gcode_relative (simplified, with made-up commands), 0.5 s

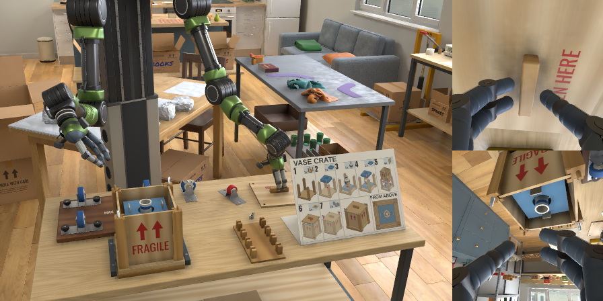R 540 -385 354, 45 46 -77, -78 62 -10, 27, tips 0 -22 145, 12 21 147, -12 21 146. L 520 368 43, 8 16 -98, -91 41 0, 28, tips 0 22 146, 12 -23 147, -12 -23 146. Base. Camera 1796 -828 952, -74 54 -40, 58 82 2

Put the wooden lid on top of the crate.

T1 G91 G1 X0.0 Y0.0 Z0.0 A0.0 B0.0 C0.0 S26.7
T2 G91 G1 X0.4 Y-0.5 Z-5.1 A0.0 B0.0 C0.0 S9.9
T2 M100 (thumb) 0.0 -6.0 0.0
T2 M100 (index) 0.0 7.4 0.0
T2 M100 (middle) 0.0 6.4 0.0
